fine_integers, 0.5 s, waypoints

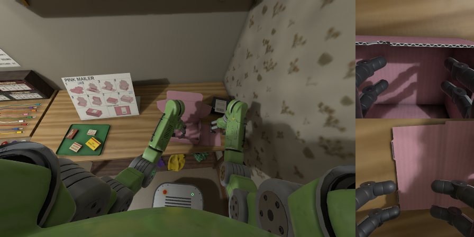R 496 -234 42, 0 11 -99, 5 99 11, 41, tips 18 -29 131, 18 27 131, -18 27 130, -18 -27 130. L 463 46 58, 0 1 -100, 5 100 1, 76, tips 19 46 147, 18 -46 147, -18 -46 147, -18 46 147. Base. Camera 102 4 784, 54 4 -84, 7 -100 0
49567,-23436,4154,847,31355,1700,4065,1835,-2946,13139,1842,2720,13061,-1842,2693,13001,-1842,-2724,13017,46291,4604,5794,824,31393,212,7586,1860,4611,14684,1842,-4574,14678,-1842,-4609,14657,-1842,4646,14680,0,0,0

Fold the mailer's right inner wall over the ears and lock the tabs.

49285,-24572,388,862,31335,1627,4058,1835,-2819,13034,1842,2847,13045,-1842,2832,13037,-1842,-2837,13027,46282,4684,496,819,31362,97,7602,1861,4697,14665,1842,-4618,14685,-1842,-4630,14659,-1842,4691,14672,-4,-10,-1
